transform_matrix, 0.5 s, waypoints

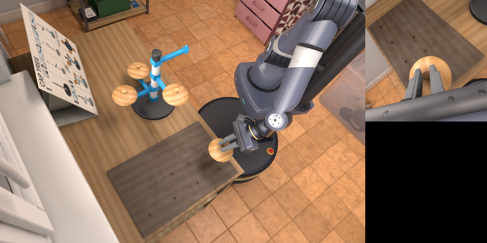R 367 319 148, 61 -2 -80, -3 -100 1, 16. Base. Camera 707 644 1005, -21 -45 -87, -97 20 13
matrix: 0.795 -0.029 0.606 0.367 -0.019 -1.000 -0.022 0.319 0.606 0.006 -0.795 0.148; gripper: 0.016
base: 0.000 0.000 0.000

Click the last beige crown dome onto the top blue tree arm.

matrix: 0.760 -0.308 0.572 0.397 -0.241 -0.951 -0.193 0.172 0.603 0.009 -0.798 0.262; gripper: 0.008
